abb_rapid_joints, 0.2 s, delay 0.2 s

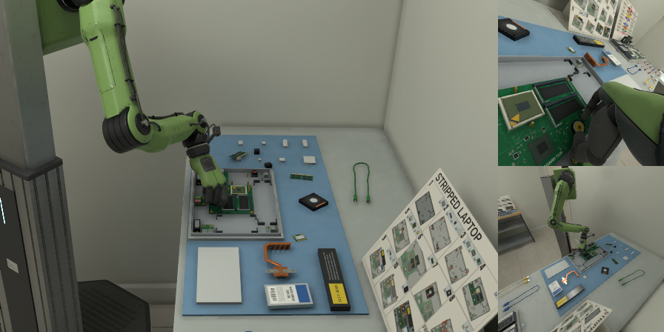R joints -31 34 108 -95 125, 194 -426 17, 1 2 -100, -37 -93 -2, 11, tips 17 28 107, 17 66 107, 6 44 71, -10 41 64. Torso joints 827. Base. Camera -979 -1325 978, 72 48 -49, 57 -82 4
MoveAbsJ [-30.7,34.1,108.1,-94.9,125.3], vmax, fine, tool0;
g_MoveTo 11.4;
Set_thumb [17.1,28.4,106.8];
Set_index [17.4,65.8,107.4];
Set_middle [6.2,43.7,71.0];
Set_ring [-9.9,40.7,63.6];
Set_torso [827.3];
Set_base [0.0,0.0,0.0];

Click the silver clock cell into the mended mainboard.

MoveAbsJ [-30.3,34.1,108.4,-96.1,125.1], vmax, fine, tool0;
g_MoveTo 6.8;
Set_thumb [17.1,33.1,105.8];
Set_index [17.4,60.9,107.4];
Set_middle [6.2,43.5,73.2];
Set_ring [-9.9,40.0,66.0];
Set_base [-0.1,0.0,0.0];
